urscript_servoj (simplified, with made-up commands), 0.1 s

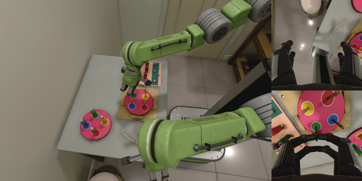R joints -27 5 54 33 28 -105 -7, 541 15 76, 12 -3 -99, 39 92 1, 1, tips 18 -8 130, 18 8 130, -18 5 128, -18 -5 129. L joints 21 -28 77 61 124 143 -146, 426 331 164, -1 0 -100, 37 -93 0, 126, tips 18 74 147, 18 -74 147, -18 -74 147, -18 74 147. Torso joints 799. Base. Camera 468 393 696, 6 -51 -86, -99 -11 -1
right: servoj([-0.4730, 0.0872, 0.9339, 0.5825, 0.4943, -1.8304, -0.1214])
right: rq_move(254)
right: set_thumb([0.018, -0.008, 0.130])
right: set_index([0.018, 0.008, 0.130])
right: set_middle([-0.018, 0.005, 0.128])
right: set_ring([-0.018, -0.005, 0.129])
left: servoj([0.3646, -0.4859, 1.3365, 1.0727, 2.1559, 2.4961, -2.5415])
left: rq_move(0)
left: set_thumb([0.018, 0.074, 0.147])
left: set_index([0.018, -0.074, 0.147])
left: set_middle([-0.018, -0.074, 0.147])
left: set_ring([-0.018, 0.074, 0.147])
set_torso([0.799])
set_base([0.000, 0.000, 0.0000])

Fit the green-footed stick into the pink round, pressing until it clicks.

right: servoj([-0.4678, 0.0714, 0.9552, 0.5903, 0.5135, -1.8455, -0.1198])
right: rq_move(255)
right: set_thumb([0.019, 0.010, 0.115])
right: set_index([0.019, -0.019, 0.107])
right: set_middle([-0.018, -0.018, 0.109])
right: set_ring([-0.018, 0.018, 0.109])
left: servoj([0.3658, -0.4925, 1.3403, 1.0772, 2.1552, 2.4974, -2.5435])
